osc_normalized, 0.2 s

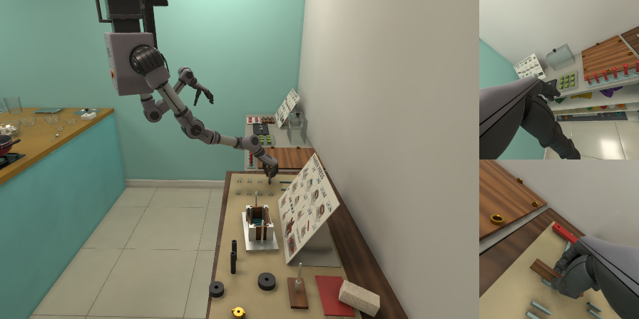R 595 -308 51, 0 0 -100, 87 -50 0, 4, tips 15 36 124, 21 55 125, 5 55 125, -11 40 60, -27 38 55. L 450 280 335, 0 0 -100, -100 0 0, 96, tips 15 12 123, 26 -105 124, 5 -106 125, -16 -106 122, -40 -102 103. Base. Camera -202 -1493 788, 42 81 -41, 89 -46 0

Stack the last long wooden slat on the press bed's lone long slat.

[0.000, -0.003, 0.083, 0.000, 0.000, 0.000, 1.00, 0.000, 0.000, 0.000, 0.000, 0.000, 0.000, 0.000, 0.000, 0.000, 0.000, 0.000, -0.011, 0.000, 0.000, -0.006, 0.000, 0.000, 0.000, 0.000, 0.000, 0.000, -1.00, 0.000, 0.000, 0.000, 0.000, 0.000, 0.000, 0.000, 0.000, 0.000, 0.000, 0.000, 0.000, 0.000, 0.000, 0.000, 0.000, 0.000, 0.000]
